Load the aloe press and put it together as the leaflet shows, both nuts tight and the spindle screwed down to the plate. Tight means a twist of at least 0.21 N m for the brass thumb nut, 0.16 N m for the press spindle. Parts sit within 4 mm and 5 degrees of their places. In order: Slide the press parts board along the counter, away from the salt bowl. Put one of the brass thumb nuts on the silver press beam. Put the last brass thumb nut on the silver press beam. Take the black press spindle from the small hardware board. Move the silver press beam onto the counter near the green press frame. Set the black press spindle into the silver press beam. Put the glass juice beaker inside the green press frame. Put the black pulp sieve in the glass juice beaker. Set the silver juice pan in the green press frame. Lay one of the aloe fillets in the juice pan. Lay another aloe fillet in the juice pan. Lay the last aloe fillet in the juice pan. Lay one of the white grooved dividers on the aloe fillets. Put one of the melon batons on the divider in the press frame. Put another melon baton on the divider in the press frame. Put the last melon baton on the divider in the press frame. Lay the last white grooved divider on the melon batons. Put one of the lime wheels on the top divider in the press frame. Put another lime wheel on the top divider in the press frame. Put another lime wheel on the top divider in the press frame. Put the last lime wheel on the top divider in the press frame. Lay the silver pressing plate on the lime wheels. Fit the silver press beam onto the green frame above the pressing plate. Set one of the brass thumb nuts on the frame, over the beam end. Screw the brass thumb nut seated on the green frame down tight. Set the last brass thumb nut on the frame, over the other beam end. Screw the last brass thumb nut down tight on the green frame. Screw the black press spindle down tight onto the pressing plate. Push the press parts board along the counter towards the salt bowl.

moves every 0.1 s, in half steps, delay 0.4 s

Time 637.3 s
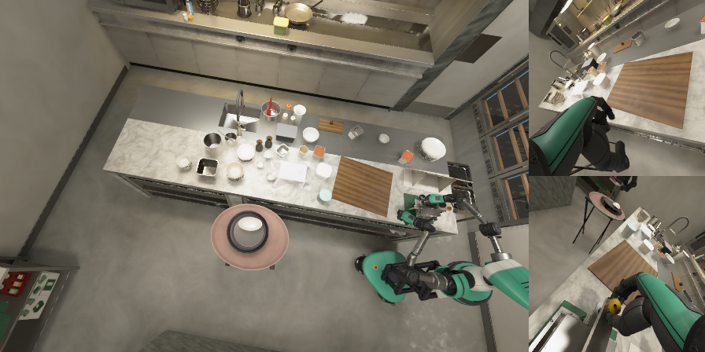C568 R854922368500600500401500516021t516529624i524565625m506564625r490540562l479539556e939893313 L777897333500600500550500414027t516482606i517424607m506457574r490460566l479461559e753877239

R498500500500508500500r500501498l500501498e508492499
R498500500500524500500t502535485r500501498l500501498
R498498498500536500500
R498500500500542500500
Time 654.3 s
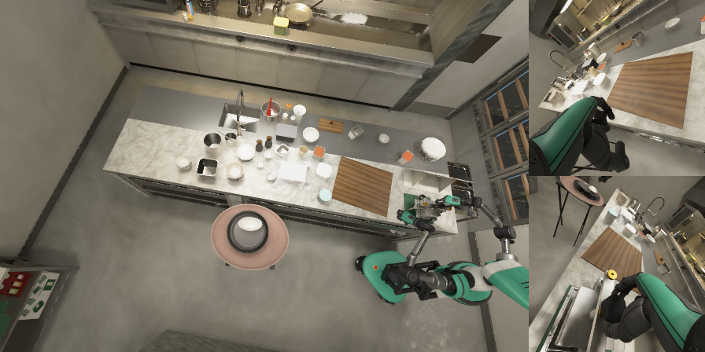C568 R878914364500600500409500541048t515513624i524575626m506576625r490540562l479539556e964891307 L777897333500600500550500414027t516482606i517424607m506457574r490460566l479461559e753877239

R500500500500542498500
R500500500500566498500i498489497r499501498l500501499
R502500500500574500500e507480497
R502500500502566500500t507522497m499488497r500501499l500501499
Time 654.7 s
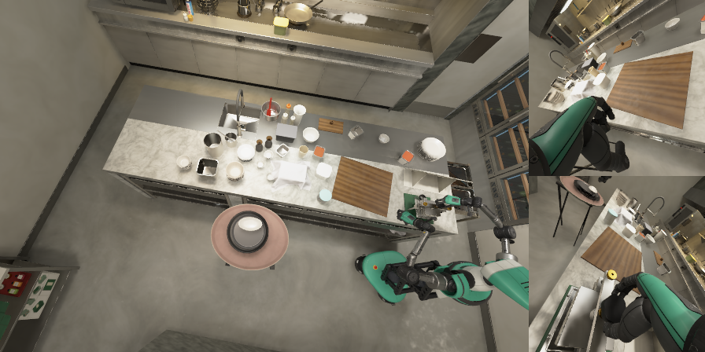C568 R878914364500600500409500541048t515512625i524575626m506576625r491540559l479540553e964891307 L777897333500600500550500414027t516482606i517424607m506457574r490460566l479461559e753877239

R502498500502548500500
R502500500500498500500t510522497r500502499 L502498500
hold
hold
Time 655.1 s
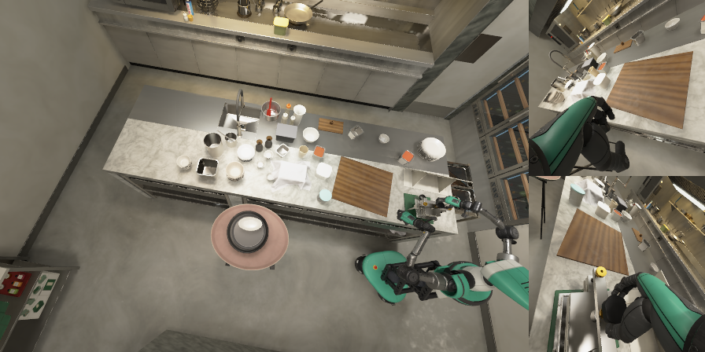C568 R878914364500600500434500575048t510513624i525574625m507577625r490541556l478541551e966889307 L776897333500600500550500414027t516482606i517424607m506457574r490460566l479461559e753877239

hold
hold
Rt505520497i498491499m499489497
Rt502509500i499496500m500495499
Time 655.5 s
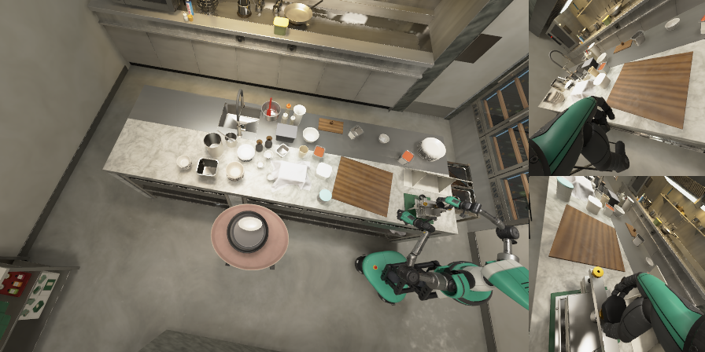C568 R877914364500600501437500578048t515512625i524574625m507577625r490543556l478542551e966888306 L777897333500600500550500414027t516482606i517424607m506457574r490460566l479461559e753876239

Rt501500500i501500500m501500500
Rt500499500i500501500m500501500
Rt500498500i500501500m500501500
Rt500498500i499502500m500502500
Rt500496500i500503500m500503500
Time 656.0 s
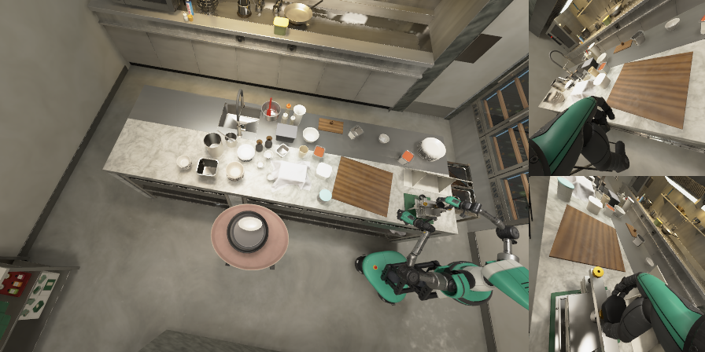C568 R877914364500600500437500578050t515512625i525575625m507578626r490543556l478542551e966888306 L777897333500600500550500414027t516482606i517424607m506457574r490460566l479461559e753876239

Rt500492500i500512500m500510500r500498504l500498504
Rt501494500i500511500m499509500l500499503
Rt501498500r500498507l501498506
Ri499502500r500500504
R500486500r500500504l501499504
R500472500l500500502
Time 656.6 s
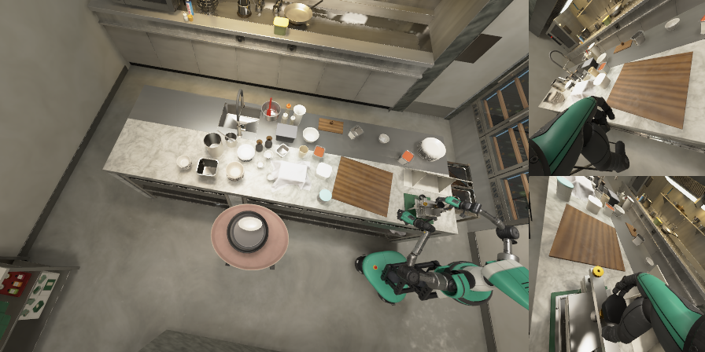C568 R878914364500600500437500578065t514505625i525585626m507586626r490542558l478540553e966889306 L777897333500600500550500414027t516482606i517424607m506457574r490460566l479461559e753876239

R500462500r500500502
R500464500l500500501
R500474498r500499501
hold
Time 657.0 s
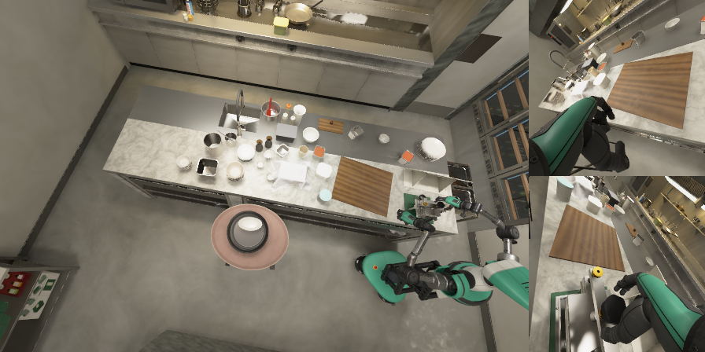C568 R878912364500600500437500578070t515504625i524589626m506589626r490541564l479539558e966888306 L777897333500600500550500414027t516482606i517424607m506457574r490460566l479461559e753876239

hold
hold
R500494500
R500488500
